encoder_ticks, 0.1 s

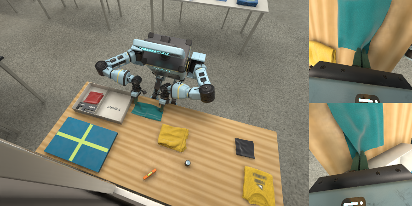R joints 122 47 -97 139 59 -85 5, 431 -160 27, 42 3 -91, 91 0 42, 2. L joints 140 24 -112 132 67 -75 23, 427 73 28, 42 -2 -91, -91 0 -42, 2. Torso joints 316. Base. Camera 1046 248 1136, -50 -19 -84, -33 94 -2
3440,2578,943,3632,2718,1076,2100,2,3638,2318,769,3548,2805,1191,2304,2,316,0,0,2048

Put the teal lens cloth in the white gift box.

3442,2571,944,3629,2728,1068,2106,16,3639,2314,771,3544,2817,1186,2304,16,316,0,0,2048
